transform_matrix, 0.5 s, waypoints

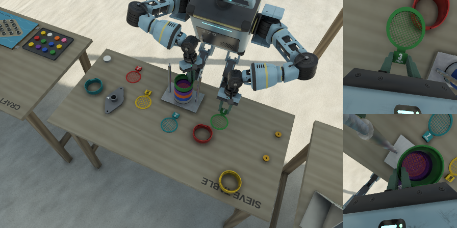R 440 -23 150, 18 20 -96, 76 -65 1, 9. L 506 198 79, 26 0 -97, 0 -100 0, 35. Base. Camera 1297 247 1241, -48 -22 -85, -42 91 1
right matrix: 0.629 0.756 0.180 0.440 0.730 -0.654 0.197 -0.023 0.267 0.007 -0.964 0.150; gripper: 0.009
left matrix: 0.966 0.001 0.260 0.506 0.000 -1.000 0.003 0.198 0.260 -0.003 -0.966 0.079; gripper: 0.035
base: 0.000 0.000 0.000

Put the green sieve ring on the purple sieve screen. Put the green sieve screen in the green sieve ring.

right matrix: 0.628 0.756 0.181 0.439 0.731 -0.654 0.197 -0.023 0.267 0.009 -0.964 0.142; gripper: 0.000
left gripper: 0.025
